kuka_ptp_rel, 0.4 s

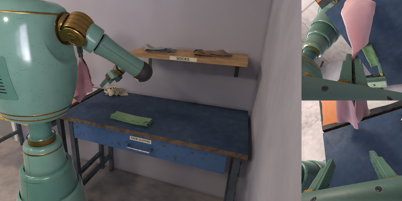R joints 43 42 -57 99 105 -67 -31, 441 -93 977, 6 70 -71, 100 -8 0, 72. L joints 106 27 -111 82 153 -89 119, 472 102 1125, -25 -27 -93, 74 -67 0, 3. Torso joints 440. Base. Camera -701 -826 1390, 87 34 -36, 37 -93 2

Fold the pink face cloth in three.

L: PTP_REL {A1 0.87, A2 1.81, A3 -1.30, A4 3.21, A5 -2.73, A6 5.90, A7 6.61}
L: GRIP(4.5)
